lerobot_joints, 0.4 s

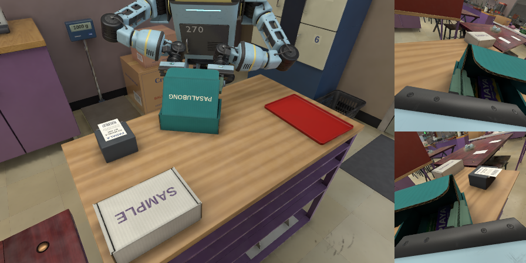R joints 111 30 -109 120 5 -91 109, 568 -108 141, 93 -5 -37, -7 -100 -3, 2. L joints 81 32 -75 120 -7 -85 80, 575 106 140, 93 0 -38, 1 -100 3, 2. Torso joints 387. Base. Camera 1449 122 624, -77 -9 -63, -12 99 0
{"right_j1.pos": 111.1, "right_j2.pos": 29.7, "right_j3.pos": -108.9, "right_j4.pos": 120.3, "right_j5.pos": 5.2, "right_j6.pos": -90.6, "right_j7.pos": 109.3, "right_grip.pos": 2, "left_j1.pos": 81.3, "left_j2.pos": 32.0, "left_j3.pos": -75.4, "left_j4.pos": 119.7, "left_j5.pos": -7.0, "left_j6.pos": -85.4, "left_j7.pos": 80.0, "left_grip.pos": 2, "t1.pos": 387.3, "forward.pos": 0.0, "left.pos": 0.0, "turn_left.pos": 0.0}

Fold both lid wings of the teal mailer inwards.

{"right_j1.pos": 107.7, "right_j2.pos": 28.4, "right_j3.pos": -115.4, "right_j4.pos": 120.2, "right_j5.pos": -8.8, "right_j6.pos": -95.2, "right_j7.pos": 113.3, "right_grip.pos": 0, "left_j1.pos": 76.7, "left_j2.pos": 34.1, "left_j3.pos": -80.7, "left_j4.pos": 120.2, "left_j5.pos": -23.3, "left_j6.pos": -81.8, "left_j7.pos": 85.0, "left_grip.pos": 13, "t1.pos": 387.0, "forward.pos": 0.0, "left.pos": -0.1, "turn_left.pos": 0.0}
